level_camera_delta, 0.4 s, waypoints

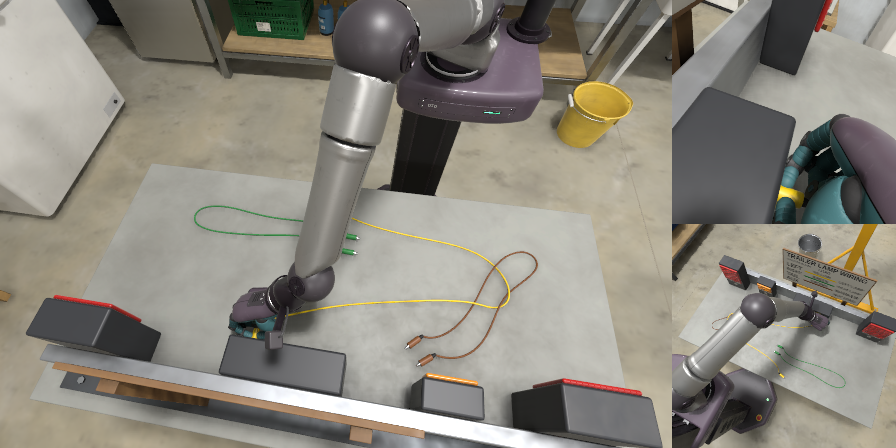R -189 740 155, -8 94 -33, -97 0 25, 1, tips 14 34 106, 19 55 109, 6 45 62, -10 43 56, -21 42 51. Base. Camera 772, -3 87 49, 100 3 0

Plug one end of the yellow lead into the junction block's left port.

R501500502500500500499t506516491i504481487m500500500r499501500l500500499 B500500500
